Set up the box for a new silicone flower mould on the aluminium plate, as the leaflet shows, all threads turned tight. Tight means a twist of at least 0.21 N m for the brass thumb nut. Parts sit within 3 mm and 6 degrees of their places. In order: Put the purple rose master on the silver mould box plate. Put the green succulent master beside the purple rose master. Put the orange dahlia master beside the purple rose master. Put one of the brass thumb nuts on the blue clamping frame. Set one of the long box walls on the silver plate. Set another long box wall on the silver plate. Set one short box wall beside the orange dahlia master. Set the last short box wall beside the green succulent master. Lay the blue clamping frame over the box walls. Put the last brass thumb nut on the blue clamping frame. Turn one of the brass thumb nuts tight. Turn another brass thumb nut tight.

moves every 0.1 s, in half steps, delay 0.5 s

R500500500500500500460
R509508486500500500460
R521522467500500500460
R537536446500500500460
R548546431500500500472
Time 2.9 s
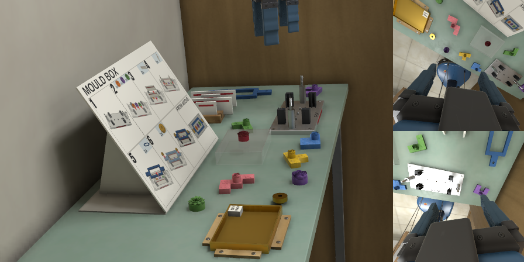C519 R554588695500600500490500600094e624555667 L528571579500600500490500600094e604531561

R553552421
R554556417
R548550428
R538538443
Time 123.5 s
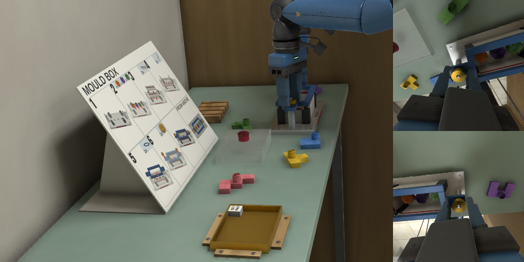C519 R561625694500600500508500600038e640564684 L546625642500600500560500580038e607561592

R500500500500382500500 L501500501501380501500
R500500500500380500500 L501500501501380501500
R500500500500382500500 L501500499500382500500
R501500499500382500500 L500498500500382500500
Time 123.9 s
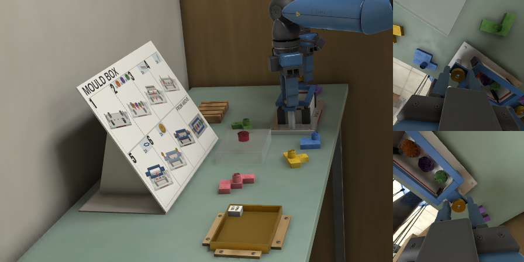C519 R560625694500600500427500568038e640564684 L546625642500600500475500597038e607561592

R500498500500390500462 L500498500500390500462
R500498500499432501500 L500500500500432500500
R500500500499476501500 L500500500500476500500
hold
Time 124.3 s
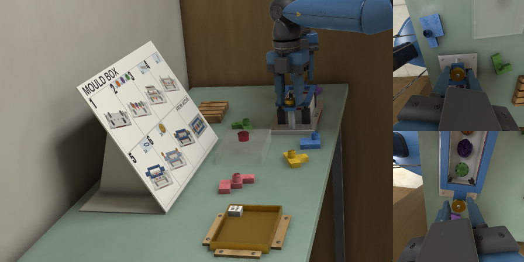C519 R560625694500600500401500485038e640564685 L546625642500600500409500541038e607561592

hold
hold
hold
hold
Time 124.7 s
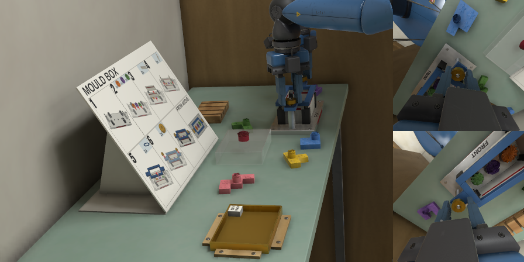C519 R560625694500600500429500429038e640564685 L546625642500600500402500478029e607561592

R500500500500550500500 L499500499500550500500
R500500500501600499500 L499500499500600500500
R500500500501616499500 L499500499500618500500
R501500501500618500500 L497500500500620500500
R501500501500618500500 L497500500500620500500
R501500501501620499500 L497500500500620500500
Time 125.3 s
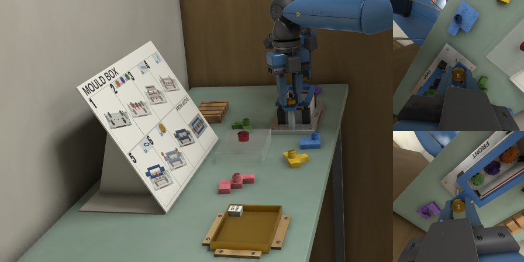C519 R561625694500600500430500429029e640564685 L546625642500600500403500477028e607561592

R501500501501618499500 L497500500501620501500
R501500501500618500500 L497500500501620501500
R503500500500620500500 L499500501500622500500
R503500500499618499500 L499500501500620500500
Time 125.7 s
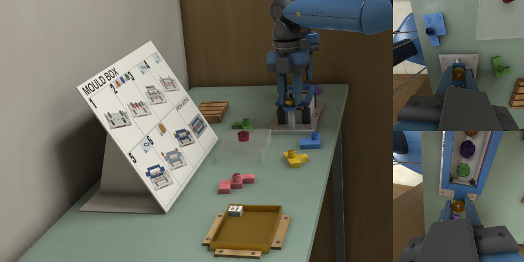C519 R560625694500600500400500502029e640564684 L546625642500600500416500555028e607561592

R501500499499618499500 L499500501500620500500
R501500499500618500500 L499500501500620500500
R501500499500618500500 L499500501500618500500
R501500499499618499500 L499500501500618500500
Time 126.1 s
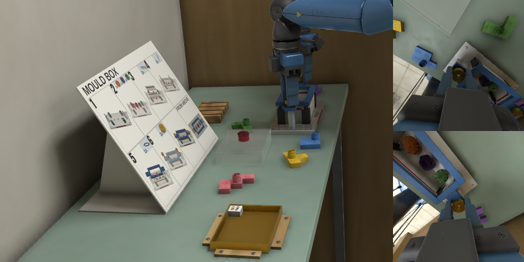C519 R560625694499600500440499580029e640564684 L546626642500600500491500600027e608561591

R500500500500618500500 L499500501500620500500
R499500501500620500500 L499500501500620500500
R500500500500620500500 L499500501500620500500
R501500501500618500500 L497500500500620500500
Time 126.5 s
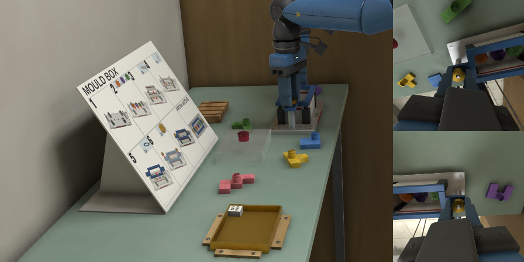C519 R560625694500600500525500597028e640564685 L546626642500600500573500568027e607561592

R501500501500618500500 L497500500500620500500
R501500501500620500500 L497500500500620500500
R501500501500620500500 L497500500500620500500
R501500501500618500500 L497500500500618500500
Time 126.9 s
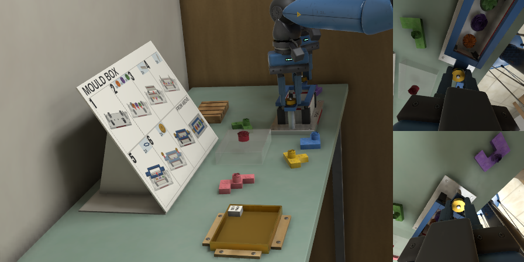C519 R561626694500600500591500541027e640564685 L546626642500600500599500486027e607561592

R503500500500618500500 L497500500500618500500
R503500500500610500511 L496500501500612500511
R503500500500570500500 L496500501500570500500
L497500503501526501500
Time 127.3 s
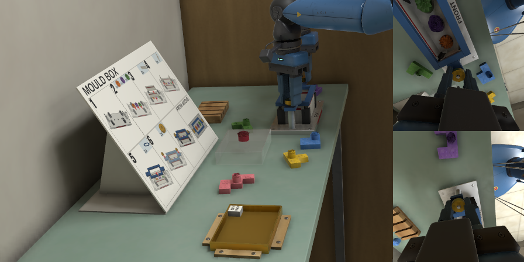C519 R560626694500600500589500454027e640564685 L546626642500600500550500414027e608561592

L500500500
hold
hold
hold
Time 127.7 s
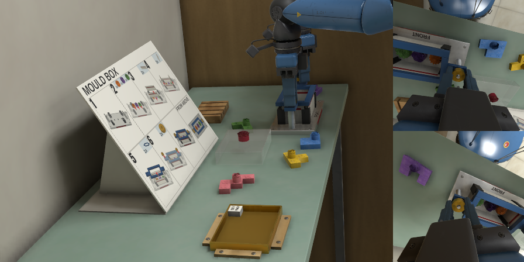C519 R560626694500600500522500402027e639564685 L546626642500600500466500406027e607561592

hold
hold
R500500500500450500500 L500500500500450500500
R500500500500400500500 L500500500500400500500
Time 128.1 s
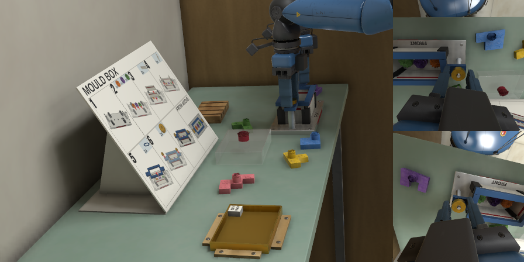C519 R561626694500600500511500401038e640564685 L546626642500600500456500410038e607561592

R500498500500384500500 L500500500500384500500
R500498500500382500500 L500498500500382500500
R500500500500382500500 L500498500500382500500
R500500500500382500500 L500500500500382500500
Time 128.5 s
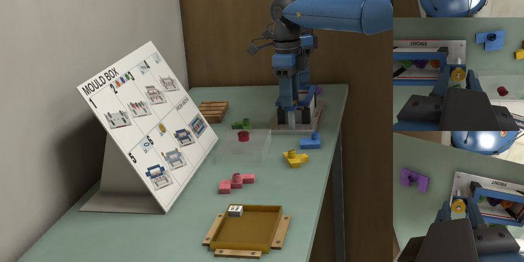C519 R561626694500600500516500401038e640564685 L546626642500600500460500408038e608561592

R500500500500382500500 L500500500500380500500
R500500500500382500500 L500500500500380500500
R500500500500382500500 L500500500500382500500
R500500500500382500500 L500500500500382500500
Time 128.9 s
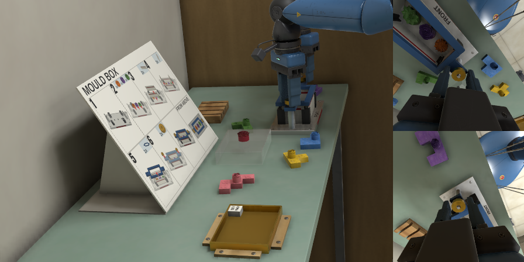C519 R560626694500600500586500449038e640564685 L546626642500600500545500411038e607561592

R500498500500382500500 L500498500500382500500
R503498500500382500500 L501498501500382500500
R503500500500382500500 L501500501500382500500
R500500500500380500500 L501500499500382500500
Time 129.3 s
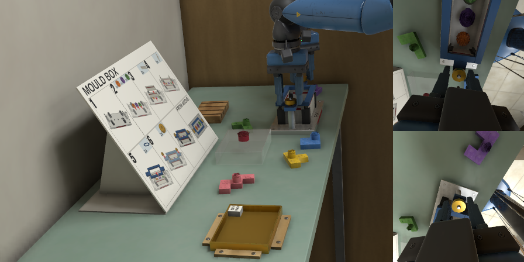C519 R560626694500600500593500536038e640564685 L546626642500600500598500480038e607561592

R497500500500382500500 L501500499500382500500
R500500500500382500500 L500500500500382500500
R500500500500382500500 L500500500500382500500
R500498500500380500500 L500498500500380500500
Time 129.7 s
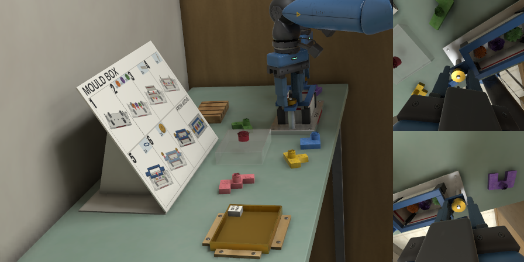C519 R561626694500600500530500595038e640564684 L546626642500600500576500564038e607561592

R500498500500382500500 L500498500500380500500
R500500500500382500500 L500500500501382501500
R500500500501382501500 L500500500501382501500
R501500499501382501500 L500500500500382500500
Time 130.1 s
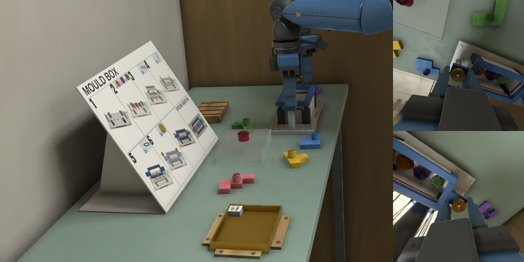C519 R561626694500600500444500583038e640564684 L546626642500600500498500600038e607561592

R501500499500382500500 L500500500500382500500
R500500500500390500462 L500500500500390500462
R500498500500430500500 L500498500500432500500
L500498500500476500500
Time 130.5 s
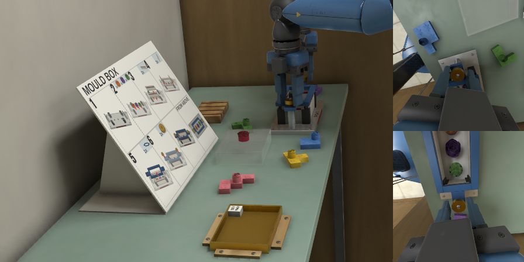C519 R560626694500600500400500508038e640564684 L546626642500600500420500560038e607561592

R500500500500496500500
hold
hold
hold
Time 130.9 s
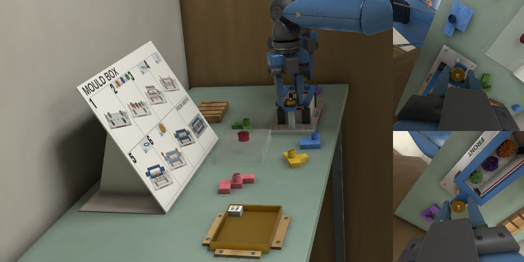C519 R561626694500600500426500432038e640564684 L546626642500600500402500482038e607561592

hold
R500500500500550500500 L499500499500550500500
R500500500500600500500 L499500499500600500500
R500500500500618500500 L499500499500618500500
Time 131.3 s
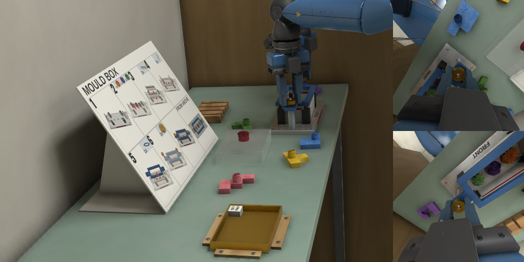C519 R561626694500600500430500429027e640564685 L546626642500600500403500478028e607561592

R501500501500618500500 L497500500500620500500
R501500501500618500500 L497500500500620500500
R501500501500620500500 L497500500500620500500
R501500501500620500500 L497500500501620501500
R501500501500618500500 L497500500501622501500
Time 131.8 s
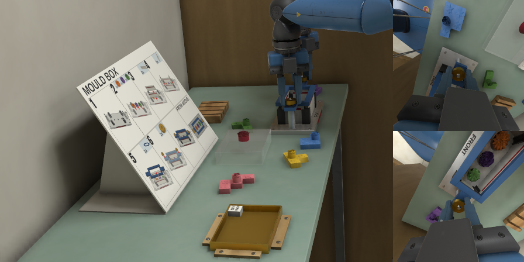C519 R561626694500600500409500459027e640564685 L546626642500600500401500513028e607561592

R503500500500618500500 L496500501501622501500
R503500500500618500500 L496500501500620500500
R503500500500620500500 L496500501500620500500
R503500500500618500500 L499500501501620501500
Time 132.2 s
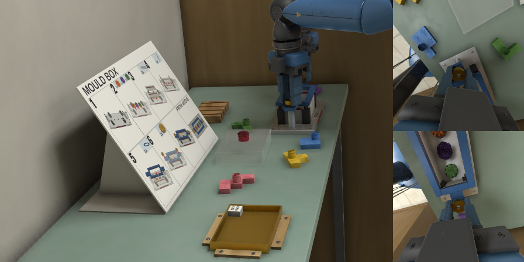C519 R560626694500600500411500546027e640564684 L546626642501600500449501586028e607561592

R503500500500618500500 L499500501501620501500
R503500500500618500500 L499500501501620501500
R501500499500620500500 L499500501501622501500
R501500499500620500500 L497500500500622500500
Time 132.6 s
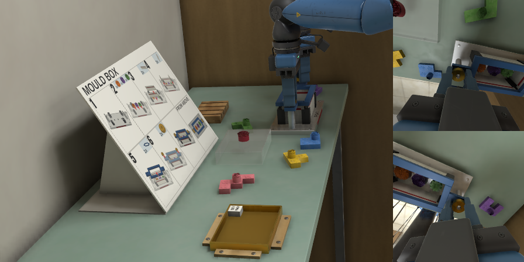C519 R560626694500600500480500598027e640564685 L546626642501600500536500593028e607561592

R501500499500618500500 L497500500500620500500
R501500499500618500500 L497500500500620500500
R501500499500618500500 L497500500500620500500
R501500499500618500500 L497500500501620499500
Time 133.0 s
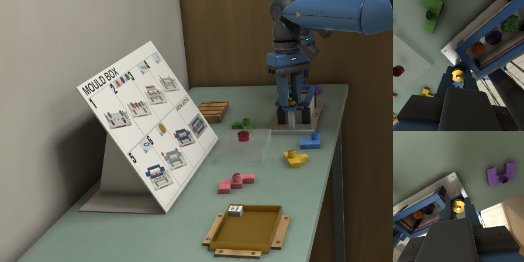C519 R560626694500600500564500577027e640564685 L546626642500600500595500531027e607561592

R501500499500620500500 L497500500500620500500
R501500499500620500500 L497500500500620500500
R500500497500618500500 L496500501500620500500
R499500499500610500511 L496500501500612500511
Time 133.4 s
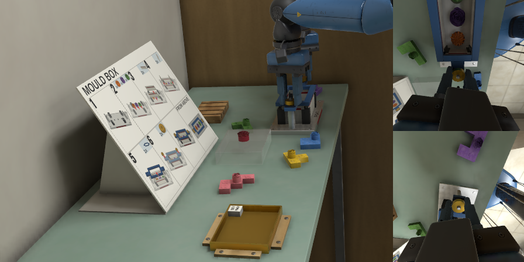C519 R560626694500600500600500497027e640564685 L546626642500600500583500444027e607561592

R499500499500568500500 L496500501501570501500
R500500500500524500500 L497500503501526501500
hold
hold
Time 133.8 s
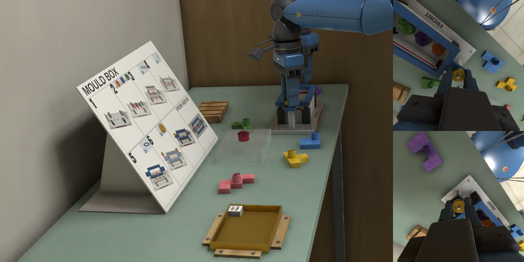C519 R561626694500600500559500420027e640564685 L546626642500600500508500400027e607561592

hold
hold
hold
hold
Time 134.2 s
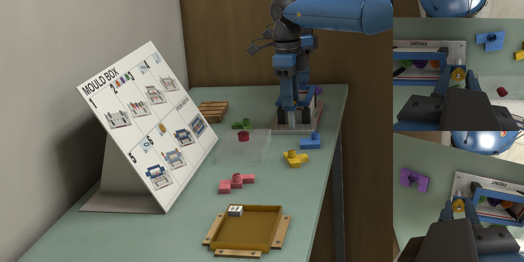C519 R561626694500600500511500401034e640564684 L546626642500600500456500410038e607561592

hold
R499500499500452500500 L499500499500452500500
R499500499500404500500 L500500500500404500500
R500500500500388500500 L500500500500388500500
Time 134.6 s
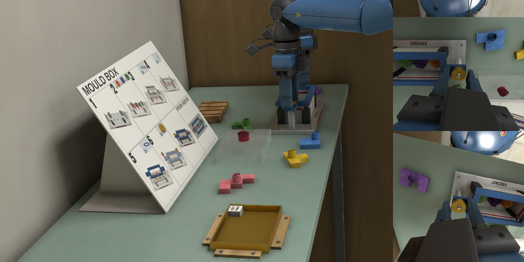C519 R561626694500600500511500401038e640564684 L546626642500600500456500410038e607561592

R501498501500388500500 L500498500500388500500
R501498501500388500500 L500498500500388500500
R500500500500388500500 L500500500500388500500
R500500500500388500500 L501500499500388500500
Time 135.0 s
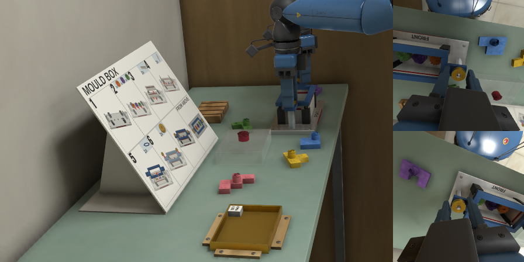C519 R560626694500600500535500406038e640564685 L546626642500600500480500402038e607561592

R500500500500386500500 L500500500500386500500
R501500499500386500500 L500500500500386500500
R501500499500388500500 L500500500500388500500
R500498500500388500500 L500498500500388500500
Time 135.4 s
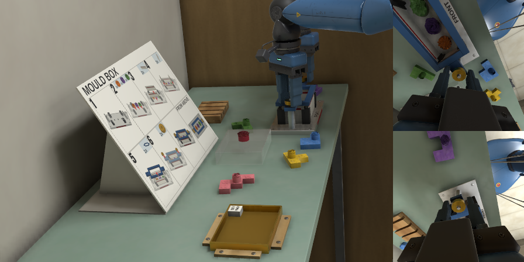C519 R561626694500600500593500464038e640564685 L546626642500600500560500420038e607561592

R500498500500386500500 L500498500500386500500
R500500500500386500500 L500500500500386500500
R500500500500388500500 L500500500500388500500
R500500500500388500500 L500500500500388500500
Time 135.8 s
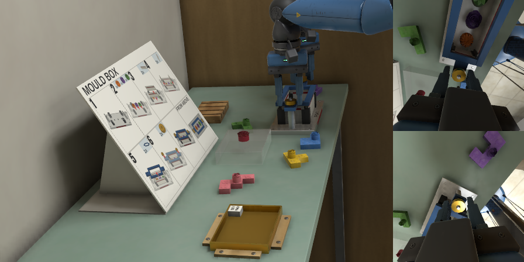C519 R561626694500600500588500548038e640564684 L546626642500600500600500493038e607561592

R500500500500388500500 L500500500500388500500
R500500500500388500500 L501500499500388500500
R500498500500388500500 L501498499500388500500
R500498500501386499500 L500498500500386500500
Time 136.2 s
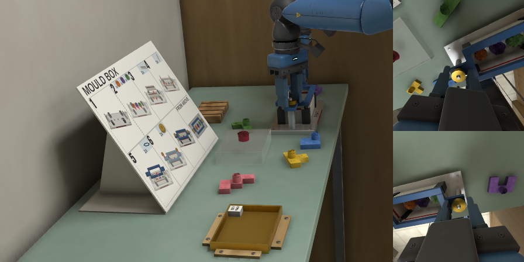C519 R561626694500600500521500598038e640564684 L546626642500600500570500571038e607561592

R500500500500386500500 L501500501500386500500
R500500500500388500500 L501500501500388500500
R500500500500396500462 L500500500500396500462
R500500500500434500500 L500500500500434500500
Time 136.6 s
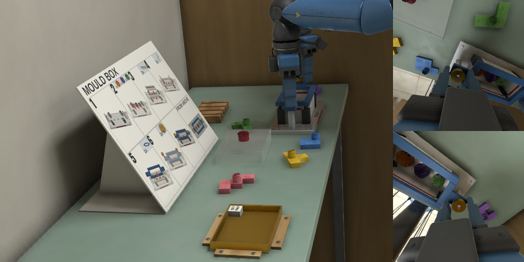C519 R561626694500600500440500580038e640564684 L546626642500600500493500600038e607561592

hold
hold
R501500499500500500500
L499498501501500501500
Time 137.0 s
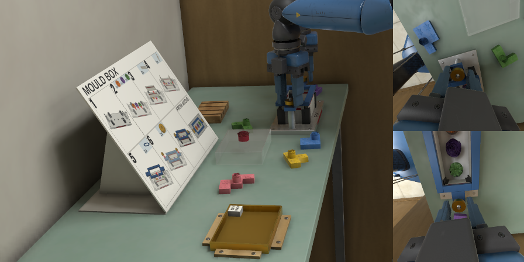C519 R561626694500600500400500508038e640564685 L546626642501600500420500561038e607561592

hold
hold
R501500499500548500500 L499498501501548501500
R501500499500596500500 L499498501501596501500
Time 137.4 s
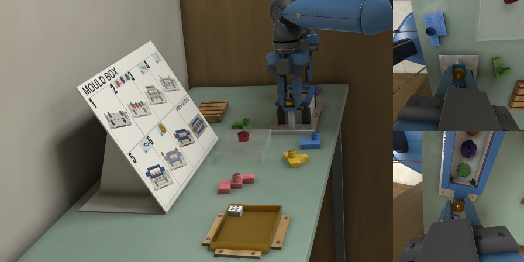C519 R560626694500600500401500489027e640564685 L546626642501600500410501544027e607561592

R501500499500612500500 L499498501501614501500
R501500499500614500500 L499498501501614501500
R501500499500616500500 L499498501501614501500
R501500499500616500500 L499498501500616500500
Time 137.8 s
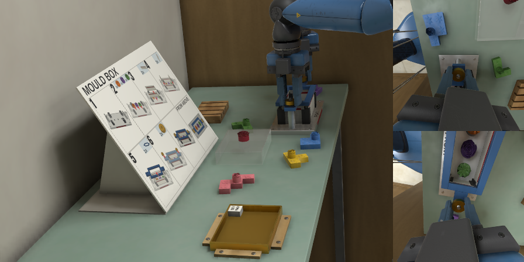C519 R560626694500600500400500494027e640564685 L546626642501600500412501548027e607561592

R501500499500614500500 L499498501500616500500
R501500499500614500500 L499498501501616499500
R501500499500616500500 L499498501501616499500
R501500499500616500500 L499498501501616499500
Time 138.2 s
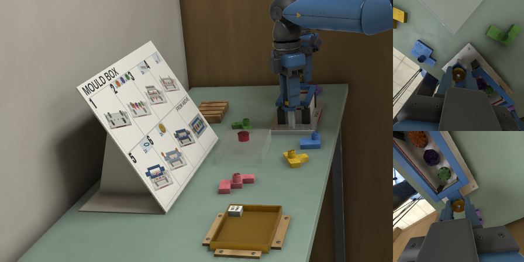C519 R560626694500600500429500570027e640564685 L546626642500600500477501597027e607561592

R501500499500616500500 L499498501501616499500
R501500499500614500500 L499498501501614499500
R501500499500614500500 L499498501501614499500
R501500499500616500500 L499498501501616499500
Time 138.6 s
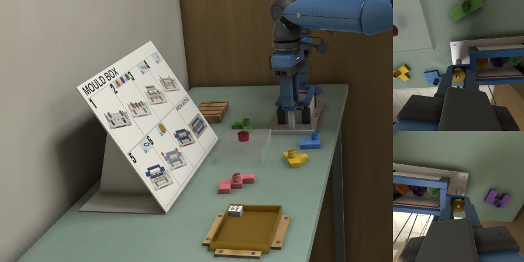C519 R560626694500600500507500600027e640564684 L546626642500600499559500580027e607561592

R501500499500616500500 L499498501501616499500
R501500499500608500500 L499498501500608500500
R501500499500568500500 L499498501500570500500
R500500500500526500500
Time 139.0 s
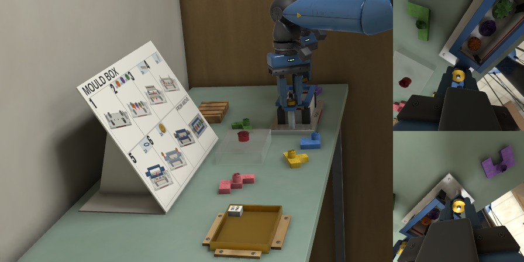C519 R560626694500600500580500560027e640564684 L546626642500600499600500507027e607561592

hold
hold
R501500501500546500500 L497498500501504501500
R501500501500582500500
